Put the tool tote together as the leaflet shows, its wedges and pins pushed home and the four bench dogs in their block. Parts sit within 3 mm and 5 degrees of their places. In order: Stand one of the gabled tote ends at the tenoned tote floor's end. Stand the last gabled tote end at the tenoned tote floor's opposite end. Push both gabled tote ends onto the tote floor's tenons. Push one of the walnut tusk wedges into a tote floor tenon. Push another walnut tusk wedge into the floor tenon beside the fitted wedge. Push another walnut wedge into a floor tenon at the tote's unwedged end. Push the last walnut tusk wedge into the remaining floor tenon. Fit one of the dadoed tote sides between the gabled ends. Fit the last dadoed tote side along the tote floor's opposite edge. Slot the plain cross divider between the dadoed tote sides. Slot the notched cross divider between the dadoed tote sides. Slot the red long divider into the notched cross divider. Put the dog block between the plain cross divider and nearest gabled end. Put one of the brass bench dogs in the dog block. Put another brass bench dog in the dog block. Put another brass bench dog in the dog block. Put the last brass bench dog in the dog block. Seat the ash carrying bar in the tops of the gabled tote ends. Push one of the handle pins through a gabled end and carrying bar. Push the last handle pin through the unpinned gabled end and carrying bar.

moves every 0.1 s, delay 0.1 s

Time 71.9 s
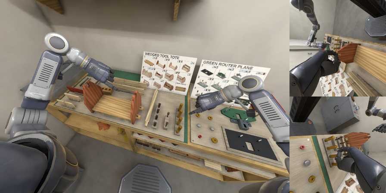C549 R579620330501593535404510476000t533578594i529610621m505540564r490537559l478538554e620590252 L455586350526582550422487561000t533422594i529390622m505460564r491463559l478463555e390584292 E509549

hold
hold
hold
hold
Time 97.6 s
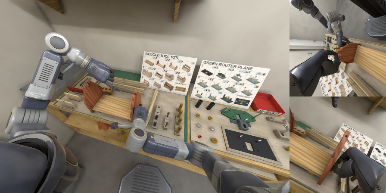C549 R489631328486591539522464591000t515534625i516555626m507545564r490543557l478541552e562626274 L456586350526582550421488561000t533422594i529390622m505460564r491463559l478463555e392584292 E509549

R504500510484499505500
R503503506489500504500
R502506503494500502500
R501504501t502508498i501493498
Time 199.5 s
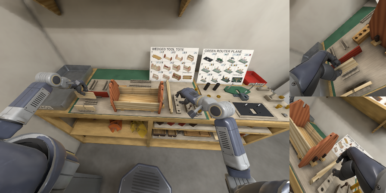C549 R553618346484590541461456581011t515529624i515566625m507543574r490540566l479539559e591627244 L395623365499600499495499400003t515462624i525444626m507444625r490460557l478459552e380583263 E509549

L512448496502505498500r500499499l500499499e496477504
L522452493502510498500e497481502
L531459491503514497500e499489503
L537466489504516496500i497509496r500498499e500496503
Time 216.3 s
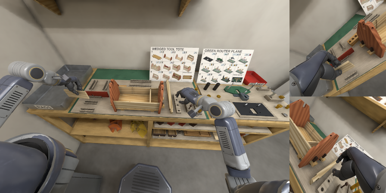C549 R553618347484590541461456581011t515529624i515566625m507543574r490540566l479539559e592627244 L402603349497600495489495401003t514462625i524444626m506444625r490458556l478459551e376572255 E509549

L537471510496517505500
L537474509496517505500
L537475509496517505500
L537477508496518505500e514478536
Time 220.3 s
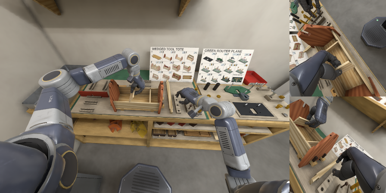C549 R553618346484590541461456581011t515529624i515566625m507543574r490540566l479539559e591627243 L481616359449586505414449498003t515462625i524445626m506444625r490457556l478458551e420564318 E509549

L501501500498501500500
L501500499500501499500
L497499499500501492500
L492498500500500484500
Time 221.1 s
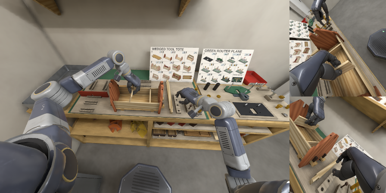C549 R553618346484590541461456581011t515529624i515566625m507543574r490540566l479539559e591627244 L479616360478598503402478501003t515462625i524444626m506443625r490457556l478458551e410574312 E509549

L493501500499500489500e490513489
Le498505497
hold
Lt503482493m499509495
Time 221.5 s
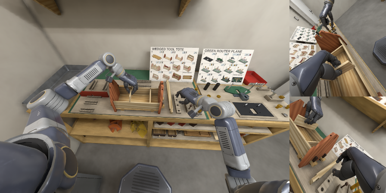C549 R553618346484590541461456581011t515529624i515566625m507543574r490540566l479539559e591627243 L477617360492600502400492501003t515462625i524444626m506443625r490457556l478458551e405580307 E509549

L500500499500500499500
L496504499500500493500
L493509500499500488500
L496518500499500494500
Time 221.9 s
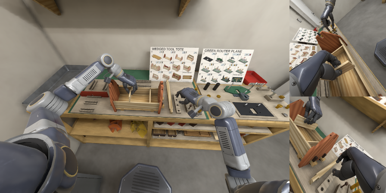C549 R553618346484590541461456581011t515529624i515566625m507543574r490540566l479539559e591627244 L476618360498600502400498501003t515462625i524445626m506444625r490457556l478458551e404582306 E509549

L500524500500500503500
L502527499501500507500
L501526499501500507500e504502502
L500518499501500505500
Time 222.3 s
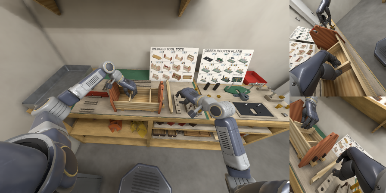C549 R553618346484590541461456581011t515529624i515566625m507543574r490540566l479539559e591627244 L475629360495600501400495501003t515462625i524445626m506444625r490457556l478458551e405587304 E509549

L500509499
hold
hold
hold
hold
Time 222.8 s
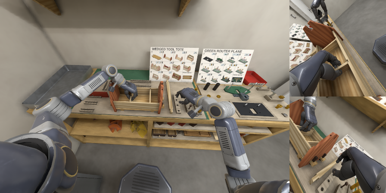C549 R553618346484590541461456581011t515529624i515566625m507543574r490540566l479539559e591627243 L475633360492600502400492501003t515462625i524445626m506444625r490457556l478458551e405588304 E509549

Lt502486495i498508497m500506497
Lt501495499i499503499m500502499
Lt500501500i500499500m500499500
Lt500502500i500498500m500498500
Lt500503500i500497500m500497500
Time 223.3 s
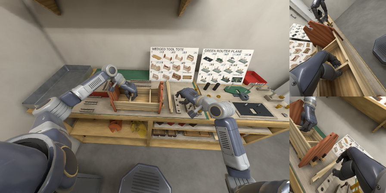C549 R553618346484590541461456581011t515529624i515566625m507543574r490540566l479539559e591627243 L475633360492600502400492501006t515464625i524444626m506443625r490457556l478458551e405588304 E509549

Lt500504500i500496500m500496500
Lt500508499i500492499m500492500r500502504l500501504
L500500499t500506499i500493499m500495500r500501503l500501503
Li500495500m500497500r500502507l501502506
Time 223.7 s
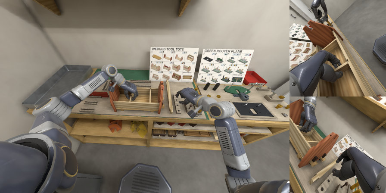C549 R553618346484590541461456581011t515529624i515566625m507543574r490540566l479539559e591627243 L475633361492600502400492501017t515470625i524438625m506437625r490458558l478459553e405588304 E509549

Lt500501500r500501504l500500503
L500497499m500499500l500500503
L500487499r500500502l500500502
L500475499
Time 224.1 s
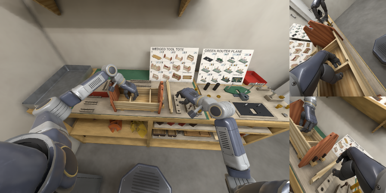C549 R553618346484590541461456581011t515529624i515566625m507543574r490540566l479539559e591627243 L475632361492600502400492501022t515472624i524434625m506435625r490460562l478460557e405588304 E509549

L500462499500498500500r500500502
L499453499500497500500r500500502l501500501e497476507
L497448500500493499500r500500502e495473505
L495447502501488499500e493472502
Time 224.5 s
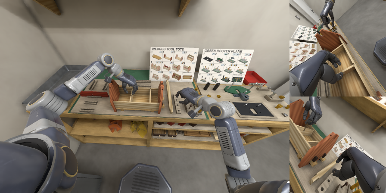C549 R553618346484590541461456581011t515529624i515566625m507543574r490540566l479539559e591627243 L475614361492600502400492497022t515472624i524434625m506435625r490460565l478460559e404581306 E509549

L493449503501485499500l500501501e493474500
L491451503501484498500e493476498
L486460505501483498500e491479495
L480472507501483499500
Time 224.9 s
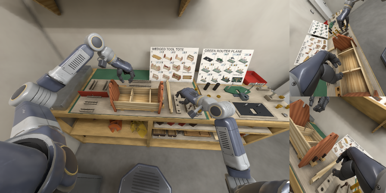C549 R553618346484590541461456581011t515529624i515566625m507543574r490540566l479539559e591627243 L472593363494600502403495475022t515472624i524434625m506434625r490460566l478461560e401569306 E509549

L475484510501482498500
L471493511501482498500
L469500511501482499500
L468501511502482499500e487500485
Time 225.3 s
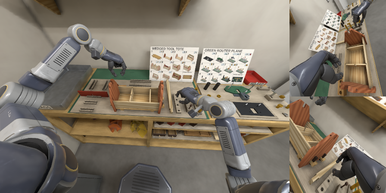C549 R553617346484590541461456581011t515529624i515566625m507543574r490540566l479539559e592626244 L460586367496600502414498449022t515472624i524434625m506434625r490460566l478461560e395565301 E509549

L469501511502482498500e487499484
L469501511501483498500
L469502511501483499500
L469502511502482499500
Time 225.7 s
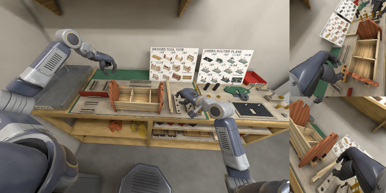C549 R553618346484590541461456581011t515529624i515566625m507543574r490540566l479539559e591627243 L446588373499600503430501428022t515472624i524434625m506434625r490460566l478461560e390566294 E509549

L468501511502482499500
L468501511501482499500e494499491
L468506510501482499500e494498491
L467513509502482499500e494504490
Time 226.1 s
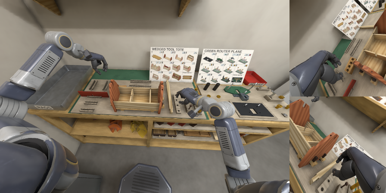C549 R553618346484590541461456581011t515529624i515566625m507543574r490540566l479539559e591627243 L432589378499600504453504412022t515472624i524434625m506434625r490460566l478461560e387567290 E509549

L466523507502484499500e494512488
L466533504501486499500e494518485
L467539502501487499500e496522486
L469541501501488499500e498524487
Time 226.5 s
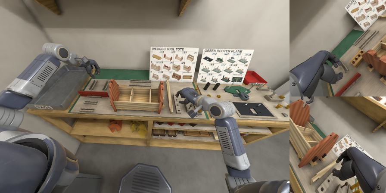C549 R553618346484590541461456581011t515529624i515566625m507543574r490540566l479539559e591627244 L417601381500600506475506403022t515472624i524434625m506434625r490460566l478461560e384571284 E509549

L471542500501489499500e499523487
L472542500501490499500e500521488
L477542500501492500500
L483540500501494500500
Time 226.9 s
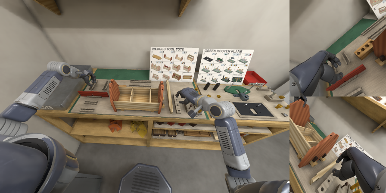C549 R553618346484590541461456581011t515529624i515566625m507543574r490540566l479539559e591627244 L404620382501600507491507401022t515472624i524434625m506434625r490460566l478461560e383581278 E509549

L493533499501497500500
L499524499
L501511499
L501502499
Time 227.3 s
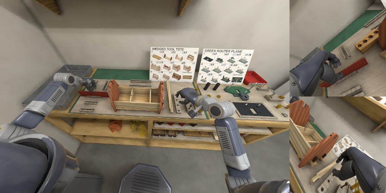C549 R553618346484590541461456581011t515529624i515566625m507543574r490540566l479539559e591627244 L401633382501600508495508400022t515472624i524434625m506434625r490460566l478461560e385589275 E509549

hold
hold
L500508499
L500516498e502505500
L501518498e502505500
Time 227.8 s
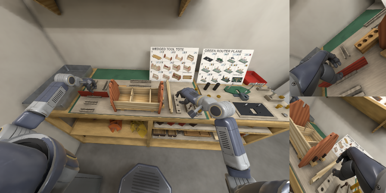C549 R553618346484590541461456581011t515529624i515566625m507543574r490540566l479539559e591627244 L401635382501600508495508400022t515472624i524434625m506434625r490460566l478461560e386590275 E509549

L500514499
L500508499
hold
hold
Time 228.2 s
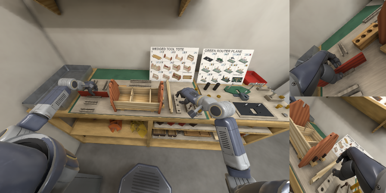C549 R553618346484590541461456581011t515529624i515566625m507543574r490540566l479539559e591627244 L400641382501600508495508400022t515472624i524434625m506434625r490460566l478461560e387592275 E509549

Lt500496500i500504500m501503500
L501499499t500495500i500505500m501504500
Lt500495500i500505500
Lt500495500i500505500m500504500
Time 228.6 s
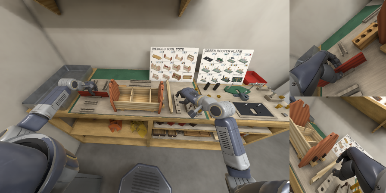C549 R553618346484590541461456581011t515529624i515566625m507543574r490540566l479539559e591627244 L400641382501600508495508400015t515468624i524438625m507437625r490460566l478461560e387593275 E509549

Lt500496500i500505500m500504500
Lt500496500i500506500m500504500
Lt500496500i500506500m500504500
Lt500500499i499501500m500504501
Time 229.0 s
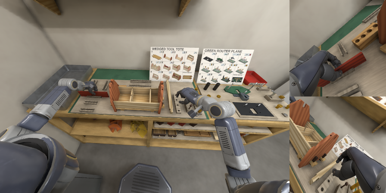C549 R553618346484590541461456581011t515529624i515566625m507543574r490540566l479539559e591627244 L401641382501600508495508400006t515464625i524443626m507442625r490460566l478461560e387593275 E509549

Lt500500499m500505500
Li499500499m500503500
Lt501491498i499506498m499502498r500500499l501500499
Lt502484495i499509497m499504497r500500497l501500497
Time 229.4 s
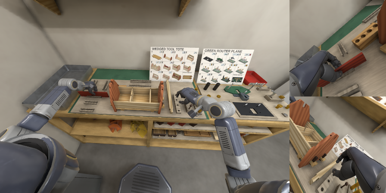C549 R553618346484590541461456581011t515529624i515566625m507543574r490540566l479539559e591627244 L401641382501600508495508400006t515466624i523444625m507445626r490460566l478461560e387593275 E509549

Lt502480494i498510497m499506496
Li498510497r500500497l501500497
Li498510496m499507496r500500497l501499497
Lt502483494i498511496
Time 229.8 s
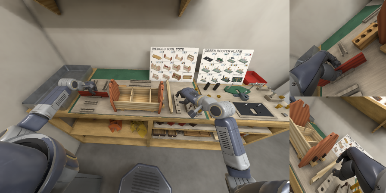C549 R553618346484590541461456581011t515529624i515566625m507543574r490540566l479539559e591627244 L401641382501600508495508400003t515463624i524445626m506444625r490460562l479461556e387593275 E509549

Lr500500497l500500498
L501497499r500499497l500500498
L501486499
L501472499
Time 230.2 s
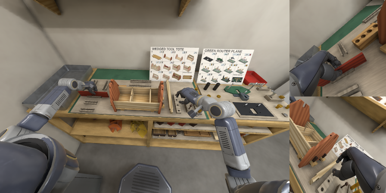C549 R553618346484590541461456581011t515529624i515566625m507543574r490540566l479539559e591626244 L401640382501600508495508400003t515463624i524445626m505445625r490460559l479461553e387592275 E509549

L500459498m500507497r500499498l500499498
L500449498e492474505
L500444499e492468507
L501444499m500508496r500499499l500499499
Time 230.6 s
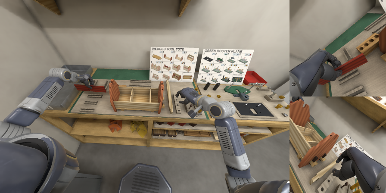C549 R553618346484590541461456581011t515529624i515566625m507543574r490540566l479539559e591627244 L400622382501600508495508400003t515463624i524446626m506444625r490458557l478460551e384585276 E509549

L501445499
L502445499
L504444498e499468509
L508447497e500467508
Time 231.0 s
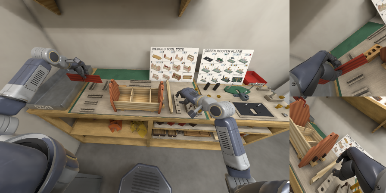C549 R553618346484590541461456581011t515529624i515566625m507543574r490540566l479539559e591627243 L401598382501600508495508400003t515463624i524446626m506444625r490458556l478459551e382573278 E509549

L519458494
L533471492501500500500
L545484490
L552494489501500500500e504491508
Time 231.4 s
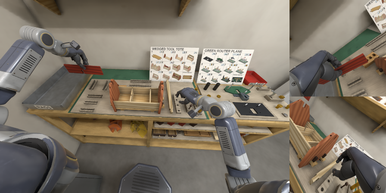C549 R553617346484590541461456581011t515529624i515566625m507543574r490540566l479539559e591626244 L411582380501600509495509401003t515463624i524446626m506444625r490458556l478459551e382562281 E509549

L554500488502500500500i497511496r499499499
L554500487
L554500487501500500500e510494518
L554500488501500500500e513490521
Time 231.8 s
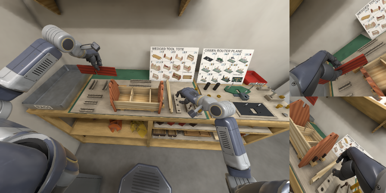C549 R553617346484590541461456581011t515529624i515566625m507543574r490540566l479539559e592626244 L435581375501599511495511401003t515463624i524446626m506444625r490457556l478459551e384559285 E509549

L554500488502500500500e516489523
L554500487e518491525
L554499487501500499500e522490527
L554500488501500499500e527490529
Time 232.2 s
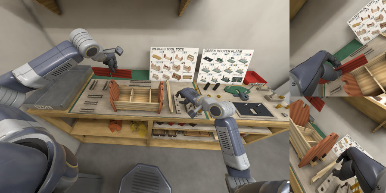C549 R553618346484590541461456581011t515529624i515566625m507543574r490540566l479539559e591627243 L458582370501599513495513401003t515463624i524446626m506444625r490457556l478459551e391556295 E509549

L554500488502500500500e531491530
L551501488502500500500e533491528
L541509489504500500500e526497521
L527520490506500500500i497512495m499507497e515507513
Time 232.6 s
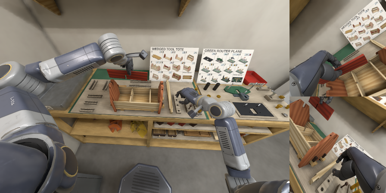C549 R553618346484590541461456581011t515529624i515566625m507543574r490540566l479539559e591627243 L481583366501599516496516401003t515463624i524446626m506444625r490457556l478459551e403551307 E509549

L511536492509500499500e501519504
L499548494513500499500e493529498
Re501500501 L494552494514501499500e491534495
L495549494513501499500e493535494
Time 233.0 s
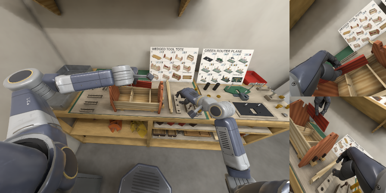C549 R553618346484590541461456581011t515529624i515566625m507543574r490540566l479539559e591627243 L485600364501595531496531405003t514463624i524447626m506444625r490457556l478459551e405558310 E509549

L497538495510500499500e498529496
L498526496507500500500e499521497
L499513498504500500500e499512498
L500503499
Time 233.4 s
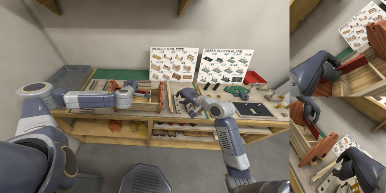C549 R553618346484590541461456581011t515529624i515566625m507543574r490540566l479539559e591626243 L484615363503590544496544410003t514463624i524447626m506444625r490457556l478459551e403570308 E509549

hold
hold
L499500500501494500500
L498501500502489500500
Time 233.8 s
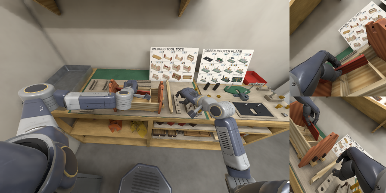C549 R553618346484590541461456581011t515529624i515566625m507543574r490540566l479539559e591627243 L484616363502590544497544410003t514463624i524447626m506444625r490457556l478459551e403572308 E509549

L498502499501492500500
L498501499
L499501499
L499502499
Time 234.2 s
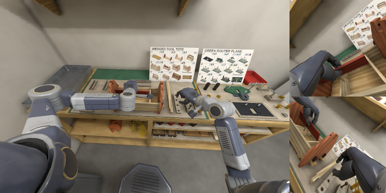C549 R553618346484590541461456581011t515529624i515566625m507543574r490540566l479539559e591627243 L483617363498589545505545411003t514463624i524447626m506444625r490457556l478459551e407575310 E509549

L500502499t504483494i497512494
L500502499
hold
L501501499500500499500
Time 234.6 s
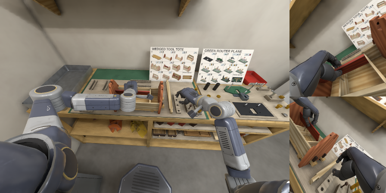C549 R553618346484590541461456581011t515529624i515566625m507543574r490540566l479539559e591627243 L483618363498589545505545411003t515463625i524447625m506444625r490457556l478459551e407575310 E509549

L500502499
L499504499500500498500
Le498499499
hold
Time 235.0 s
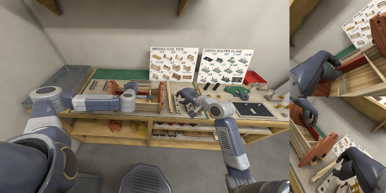C549 R553618346484590541461456581011t515529624i515566625m507543574r490540566l479539559e591627243 L483620363500589545507545411003t515463625i524447625m506444625r490457556l478459551e407577309 E509549

hold
L500503499
L500507499499500501500
L500509498498499501500
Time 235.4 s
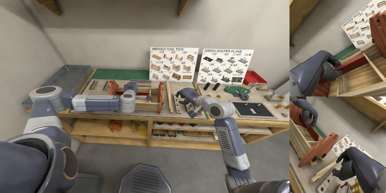C549 R553618346484590541461456581011t515529624i515566625m507543574r490540566l479539559e591627243 L483621363500589545506545411003t515463625i524447625m506444625r490457556l478459551e407576309 E509549

L500509498
L500506499499500500500
L500503499
L499501497
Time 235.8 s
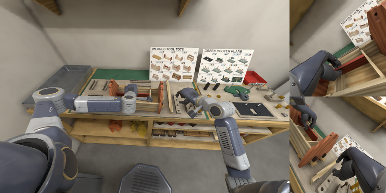C549 R553618346484590541461456581011t515529624i515566625m507543574r490540566l479539559e591627243 L483624363499590543507543410003t515463625i524447625m506444625r490457556l478459551e408578309 E509549

L499501497499500500500
L500500500493500501500
L500499503487500501500e504488505
L500498504484500501500
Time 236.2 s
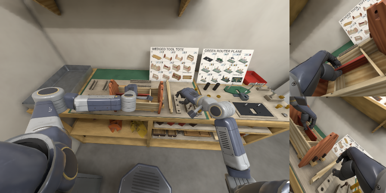C549 R553618346484590541461456581011t515529624i515566625m507543574r490540566l479539559e591627244 L483625363498593536506536407003t515464625i524447625m506444625r490457556l478459551e408578310 E509549

L500499505483500501500
L500500505483500501500
L500500504484500501500
L500502503490500500500
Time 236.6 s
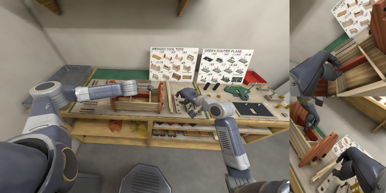C549 R553618346484590541461456581011t515529624i515566625m507543574r490540566l479539559e591627244 L483625364497599512506512401003t515464625i524447625m506445625r490457556l478459551e409573312 E509549

L499504501
L499506499
L499507499
L499507500
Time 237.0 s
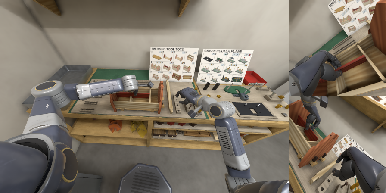C549 R553618346484590541461456581011t515529624i515566625m507543574r490540566l479539559e591627244 L483625365497600506506506400003t515465625i524448625m506446624r490457556l478459551e410573313 E509549

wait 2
Li497510496m500504498
hold
L498501499
L498497498501500500500e499495500
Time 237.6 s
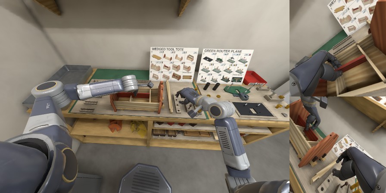C549 R553618347484590541461456581011t515529624i515566625m507543574r490540566l479539559e591627244 L483626365497600506506506400003t515465625i523448625m506446624r490457556l478459551e410573313 E509549

L498495497507500500500
L499494496513500499500
L499494494515500498500
L500494494514501498500
